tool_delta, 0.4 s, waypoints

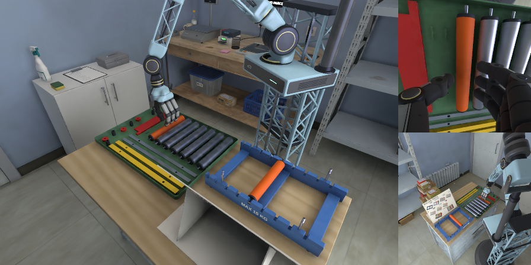R -171 641 975, 15 98 -12, 75 -19 -63, 39, tips 0 -32 176, 30 31 178, 0 30 178, -30 30 178. Base. Camera 715, 0 60 80, 100 0 0

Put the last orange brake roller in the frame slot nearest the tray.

R499491534500500499499t500501500i500500500m500501500r500501500 B500500500
